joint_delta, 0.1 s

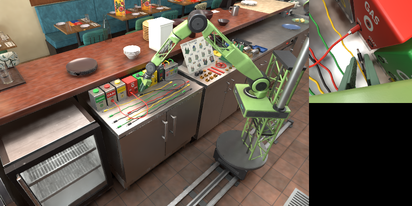R joints 0 45 99 15 12 -40, 988 10 919, 41 5 -91, 41 -90 13, 21. Torso joints 656. Base. Camera 756 1445 1913, 6 -79 -61, -100 -7 -1

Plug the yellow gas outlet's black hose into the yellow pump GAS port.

R490505491364493637500 B500500500
